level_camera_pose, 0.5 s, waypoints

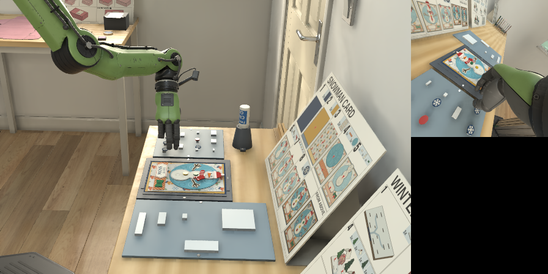R -78 603 1167, 0 100 0, 6 0 -100, 20, tips 15 30 124, 24 64 125, 6 64 125, -10 40 66. Base. Camera 645, 1 45 89, 100 -2 0
R481651542500600500506500400020t500500500i500500500m500500500r500500500 B500500500

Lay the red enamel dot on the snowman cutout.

R481651543499600500506500400021t500499500r500500499 B595500499
